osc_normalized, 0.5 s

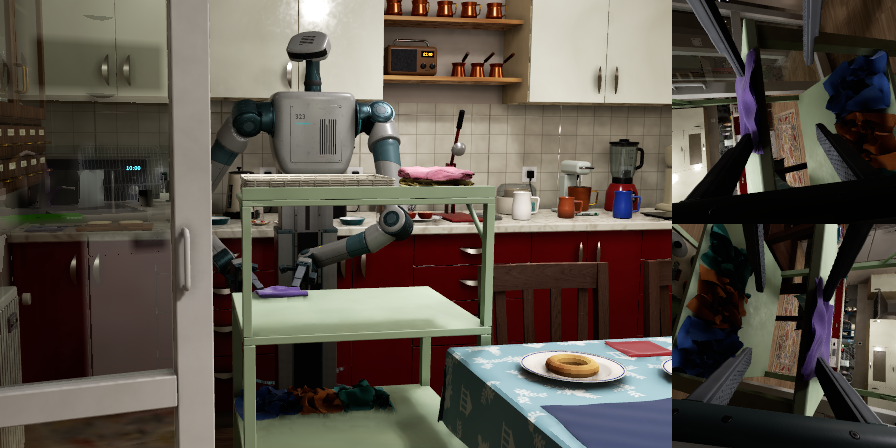R 404 -238 766, 85 37 -36, 39 0 92, 93. L 405 -121 766, 88 -34 -34, -36 0 -93, 92. Base. Camera 2793 -467 1301, -97 20 -12, 20 98 1

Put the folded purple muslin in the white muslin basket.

[0.057, -0.002, 0.223, 0.014, 0.001, 0.001, -0.45, 0.040, 0.001, 0.219, 0.000, 0.000, 0.000, -0.44, 0.000, 0.000, 0.000]
